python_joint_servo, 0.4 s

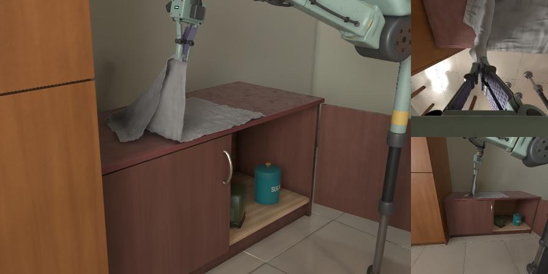R joints -31 113 84 98 80 98 -21, 730 -138 769, 17 17 -97, -70 -67 -24, 2. Torso joints 417. Camera 663 1202 983, 0 -95 -32, -100 0 0
arm.servo_j([-0.550, 1.970, 1.465, 1.718, 1.388, 1.706, -0.369])
arm.gripper.move(0.002)
torso.move(0.417)

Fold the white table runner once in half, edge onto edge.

arm.servo_j([-0.356, 2.036, 1.458, 1.863, 1.422, 1.827, -0.679])
arm.gripper.move(0.000)
